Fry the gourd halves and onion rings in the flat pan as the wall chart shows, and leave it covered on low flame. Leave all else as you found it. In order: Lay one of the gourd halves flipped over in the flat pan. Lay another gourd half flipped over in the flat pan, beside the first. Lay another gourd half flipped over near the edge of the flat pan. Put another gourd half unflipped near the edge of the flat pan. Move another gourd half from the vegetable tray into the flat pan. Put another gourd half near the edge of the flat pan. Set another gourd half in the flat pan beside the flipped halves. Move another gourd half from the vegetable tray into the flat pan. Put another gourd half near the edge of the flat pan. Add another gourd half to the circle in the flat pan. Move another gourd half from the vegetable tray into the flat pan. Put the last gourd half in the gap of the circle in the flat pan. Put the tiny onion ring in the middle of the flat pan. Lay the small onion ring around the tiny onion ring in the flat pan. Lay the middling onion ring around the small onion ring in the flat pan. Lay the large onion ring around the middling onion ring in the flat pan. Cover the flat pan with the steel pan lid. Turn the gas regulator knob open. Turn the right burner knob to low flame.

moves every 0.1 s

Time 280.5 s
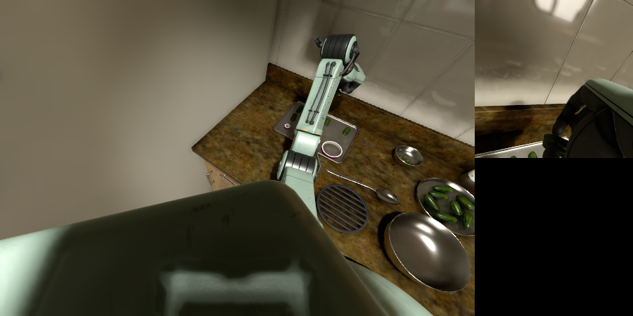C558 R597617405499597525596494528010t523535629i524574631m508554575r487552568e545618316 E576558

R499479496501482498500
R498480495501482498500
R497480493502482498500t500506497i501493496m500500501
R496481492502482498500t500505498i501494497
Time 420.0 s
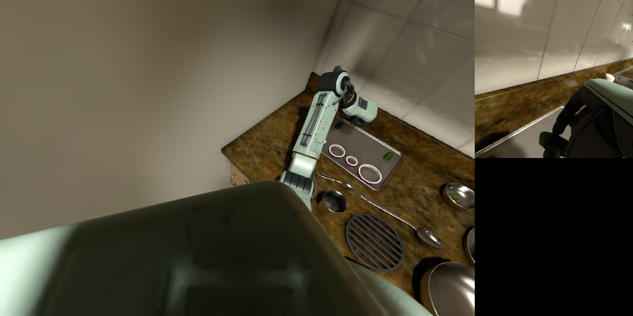C558 R616633383525593529594484469009t523536629i524574631m508554576r487552567e544630305 E576558

R462471494498484493500
R462472494498484493500
R463472494498484493500
R463471494498484493500
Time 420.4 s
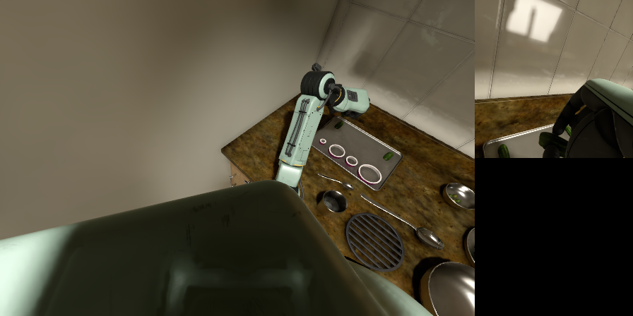C558 R600620380528590533596473492009t523536629i524574631m508554576r487552567e536637301 E576558

R463471493499484493500
R463472493499484493500
R463471494498484493500
R463471494498484493500
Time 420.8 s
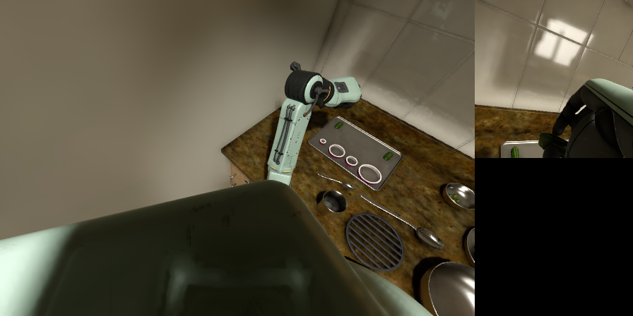C558 R584607377529588538591463516008t523536629i524573631m508554576r487552567e530640299 E576558

R462471494499483493500
R464472494499484493500
R468474494499486493500
R475480496499489495500
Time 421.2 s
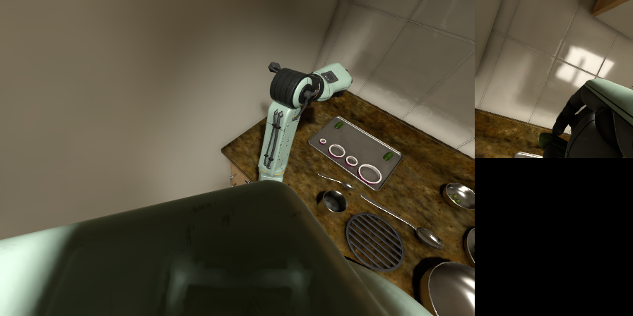C557 R570597375530585543582454534008t523536630i524573631m508554576r487552567e524641300 E576558

R487491498499494498500
R497498500i502492496
Rt500510495
Rt500506497i500495498
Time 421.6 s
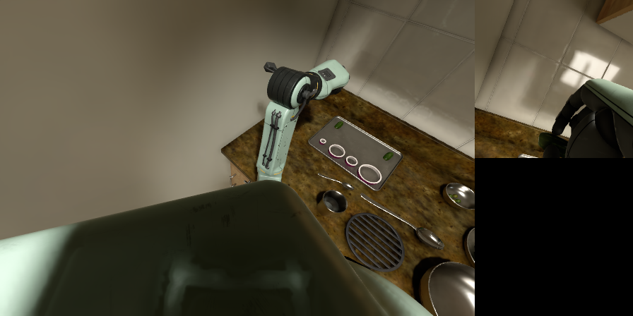C558 R567594374529585543580453538008t522536629i525574631m508554576r487552567e523640301 E576558

Ri500496498 B500500499
B499500495
B499500489
B498500482
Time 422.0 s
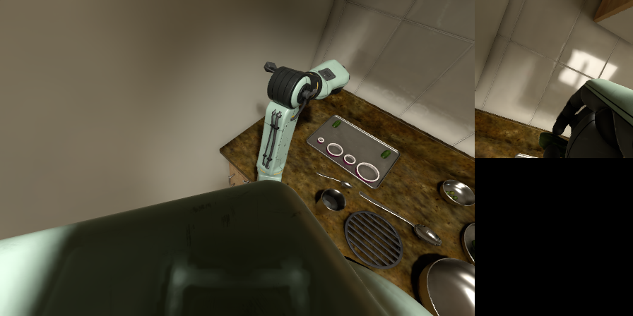C558 R567594374529585543580453538009t522536629i524574631m508554576r487552567e523640301 E576558

B497500476
R501500499 B496500470
B495500464
B495500458
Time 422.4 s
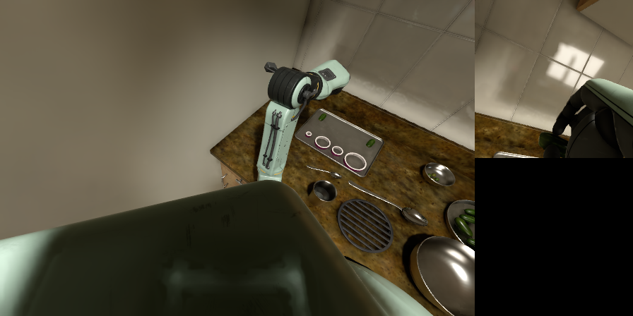C558 R567594374529585543580453538009t522536629i524574631m508554576r487552567e523640301 E576558

B494500453
B493500449
B493500445
R500499499 B493500441
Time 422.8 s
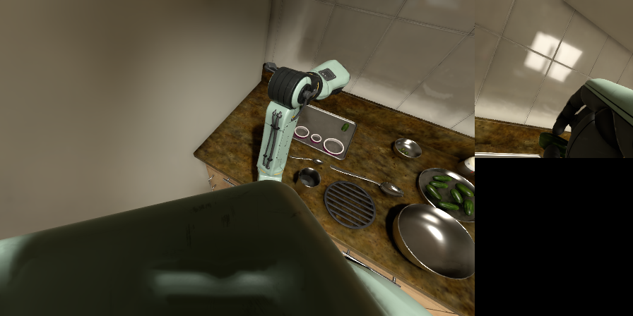C558 R567594374529585543580453538009t522536629i524574631m508554576r487552567e523640302 E576558

B492500438
B491501435
B491501434
B492501433
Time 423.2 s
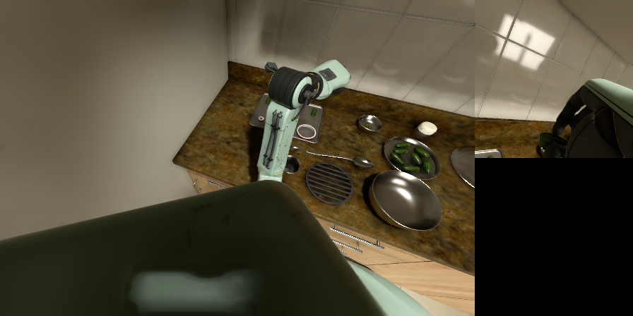C557 R567594374529585543580453538009t522536629i524574631m508554576r487552567e523640302 E576558

B492501432
B491501432
B491501433
B491501434
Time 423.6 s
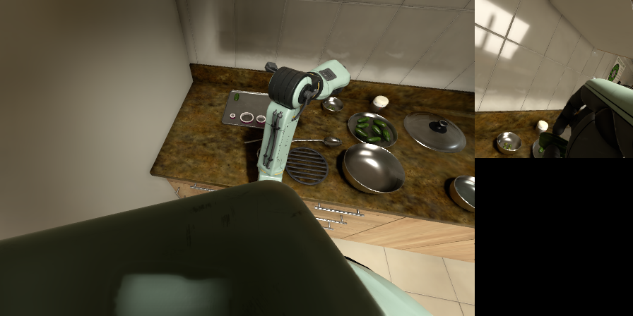C558 R567594374529585543580453538009t522536629i524574631m508554576r487552567e524640301 E576558

R500500500 B492501435
B492501438
B492501441
B493501445
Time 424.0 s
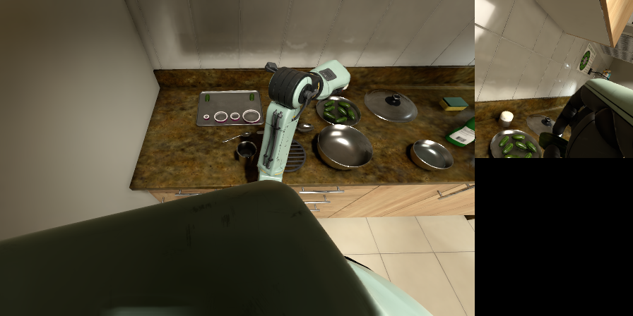C558 R568594374529585543580453538009t522536629i524574631m508554576r487552567e523640302 E576558

B494500449
B494500453
R500500500 B494500457
B495500463
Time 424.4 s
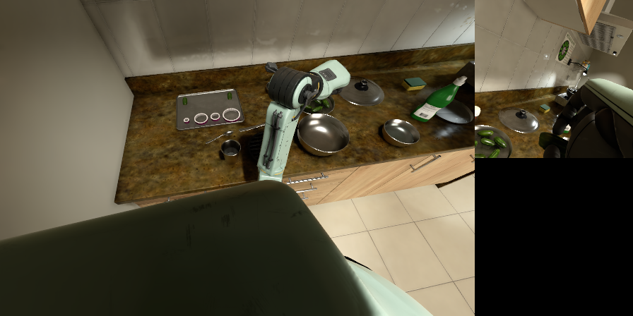C558 R567594374529585543580453538009t522536629i524574631m508554576r487552567e523640301 E576558

B497500469
B497500475
R500500501 B498500481
B498500488
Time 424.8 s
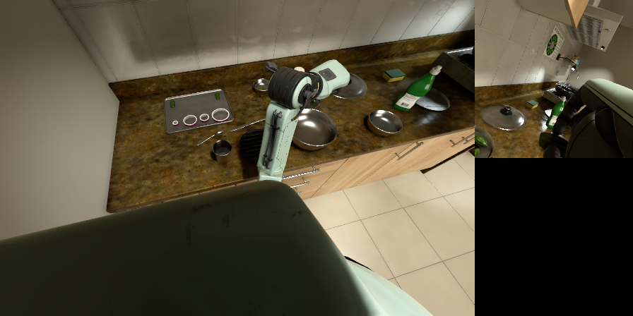C558 R567594374529585543580453538009t522536629i524574631m508554576r487552567e523640301 E576558

R498500500 B499500494
R499500500
hold
hold
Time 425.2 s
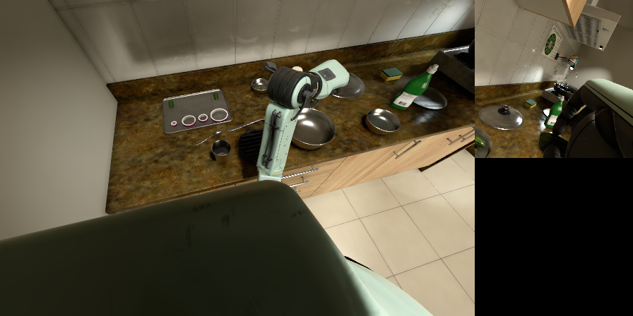C558 R567594374529585543580453538009t522536629i524574631m508554576r487552567e524640301 E576558

hold
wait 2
B502500500
B505500500
B508500500
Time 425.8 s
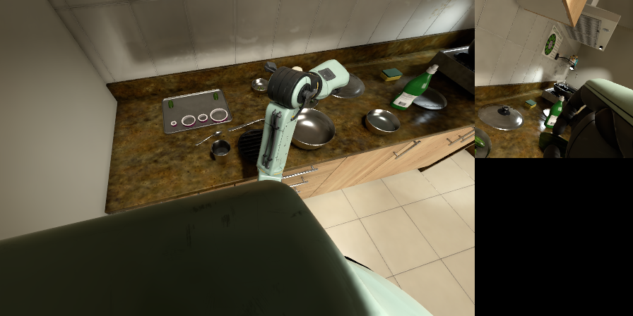C557 R567594374529585543580453538009t522536629i524574631m508554576r487552567e524640301 E576558

B511500500
B514500500
B517500500
B520500501
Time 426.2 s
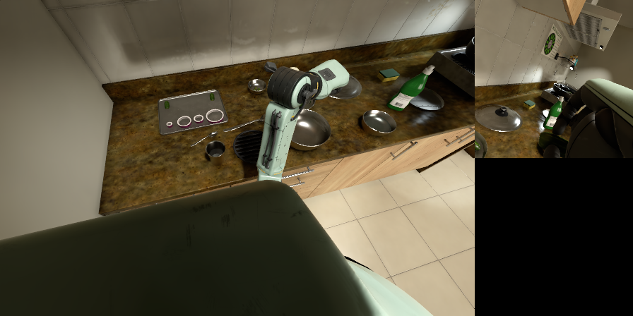C558 R567594374529585543580453538009t522536629i524574631m508554576r487552567e524640301 E576558

B523500501
B526500501
B529500500
B531500501
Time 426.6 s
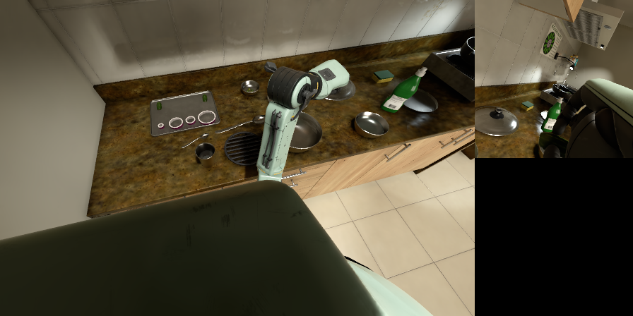C558 R567594374529585543580453538009t522536629i524574631m508554576r487552567e524640301 E576558

B534500501
B537500501
B539500501
B541500502
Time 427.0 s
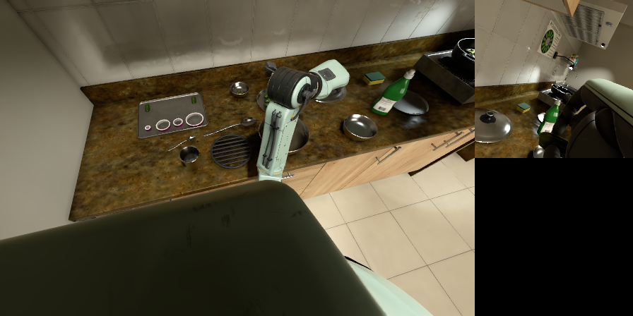C558 R567594374529585543580453538009t522536629i524574631m508554576r487552567e526640302 E576558

B544500502
B546500502
B548500502
B550500502
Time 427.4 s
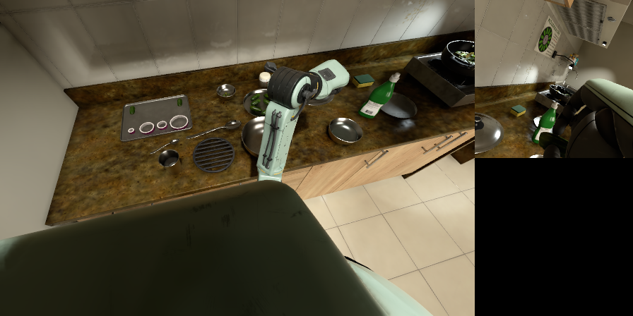C558 R567594374529585543580453538009t522536629i524574631m508554576r487552567e524640301 E576558

B553500502
B555500502
B557500502
B558500502
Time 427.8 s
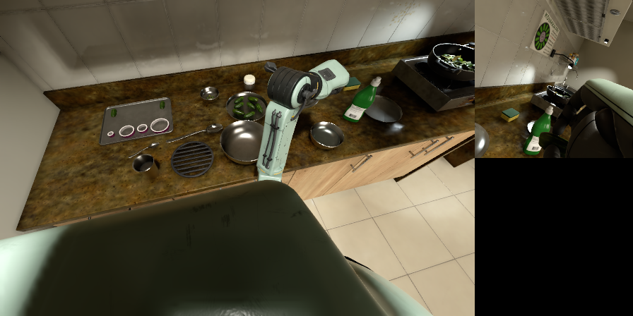C558 R567594374529585543580453538009t522536629i524574631m508554576r487552567e524640301 E576558

B559500503
B560500503
Rt502505498 B562500503
B563500503
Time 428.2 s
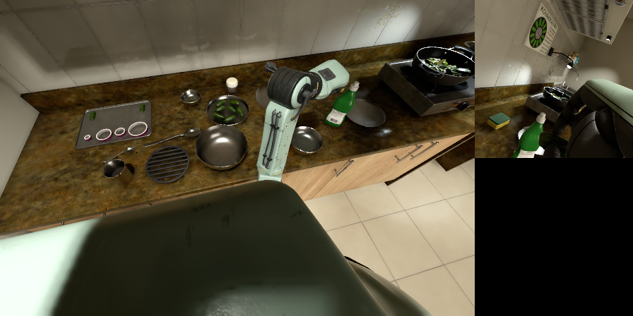C558 R567594374529585543580453538009t522536629i524574631m508554576r487552567e527640302 E576558

B565500503
B566500502
B566500502
B566500503
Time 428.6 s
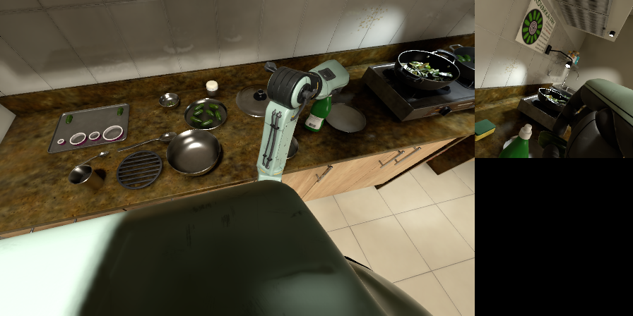C558 R567594374529585543580453538009t524536629i524574631m508554576r487552567e523640301 E576558

B567500503
B568500503
B569500503
B568500503
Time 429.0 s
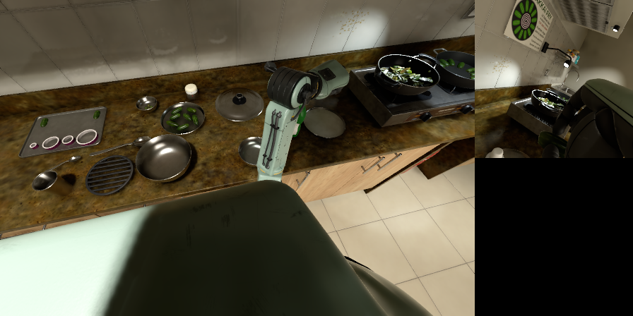C558 R567594374529585543580453538009t524536629i524574631m508554576r487552567e524640301 E576558

B568500503
B568500503
B567500503
Rt499505498 B567500503
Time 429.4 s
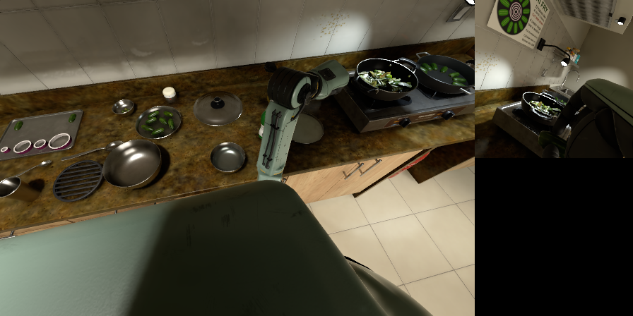C558 R567594374529585543580453538009t524536629i524574631m508554576r487552567e524640301 E576558

B567501503
B566500503
B565500501
B564500501
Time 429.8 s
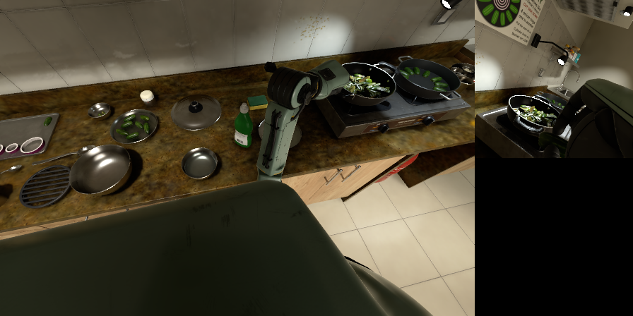C558 R567594374529585543580453538009t523536629i524574631m508554576r487552567e523640301 E576558

B563500503
B562500502
B561500503
B559500502
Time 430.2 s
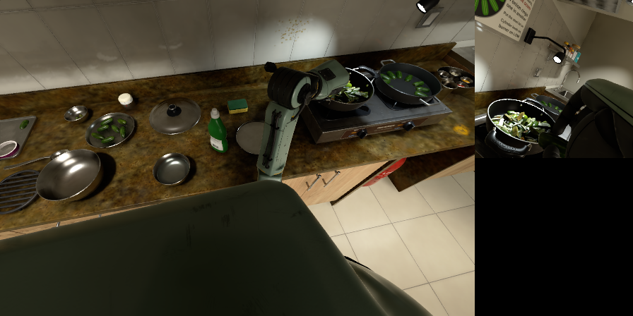C558 R567594374529585543580453538009t523536629i524574631m508554576r487552567e524640301 E576558

B557500502
B556500502
B554500503
B552500503
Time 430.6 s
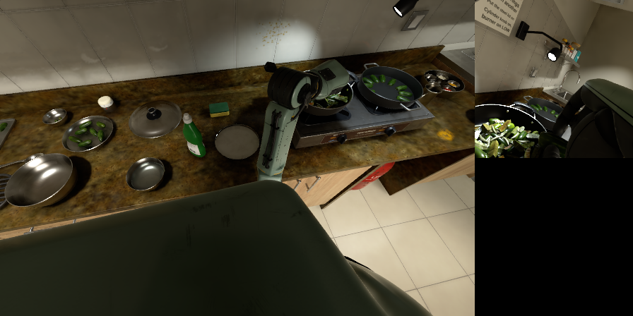C558 R567594374529585543580453538009t523536629i524574631m508554576r487552567e523640301 E576558

B550500502
B548500502
B546500502
B543500502
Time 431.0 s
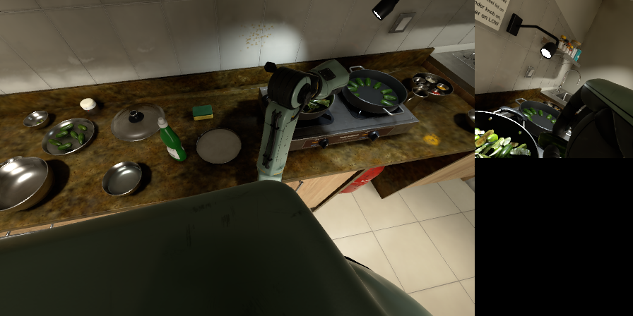C558 R567594374529585543580453538009t523536629i524574631m508554576r487552567e523640301 E576558

B541500501
B539500501
B536500501
B533500502
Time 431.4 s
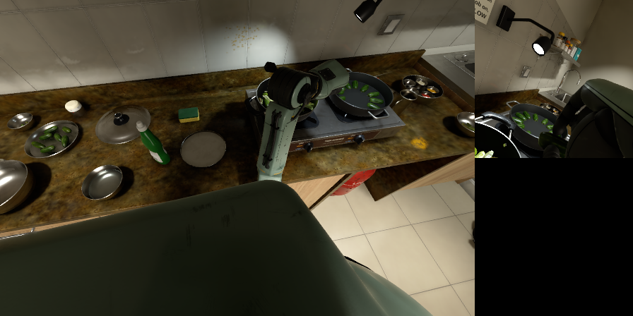C558 R567594374529585543580453538009t523536629i524574631m508554576r487552567e523640301 E576558

B531500502
B528500501
B525500501
B522500501
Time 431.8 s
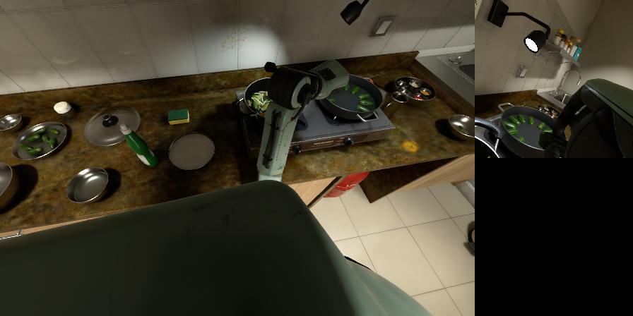C558 R567594374529585543580453538009t523536629i524574631m508554576r487552567e523640301 E576558

B519500501
B516500500
B513500500
B510500500
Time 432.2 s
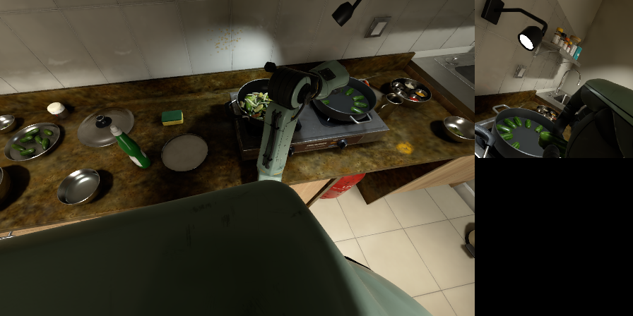C558 R567594374529585543580453538009t523536629i524574631m508554576r487552567e523640301 E576558

B507500500
B504500499
hold
hold
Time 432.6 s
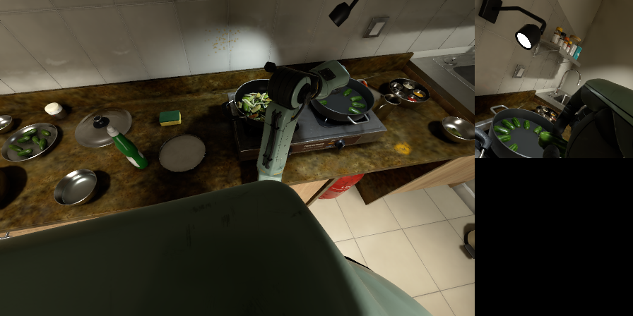C558 R567594374529585543580453538009t523536629i524574631m508554576r487552567e523640301 E576558

R517508507496503502500
R536517515493506504500
R550523521491507506500t500506497i501495497
R555525523489508507500t500507497i501494497
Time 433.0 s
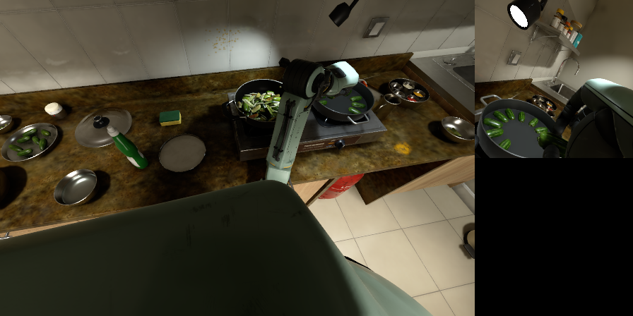C558 R580601379527590533585461537009t523536629i524574631m508554576r487552567e531636304 E576558

R554525521489508507500t500508497i501493497
R551524520490507506500t501510496i502491496
R549522518491507506500t501511495i502490495
R546521517492506506500
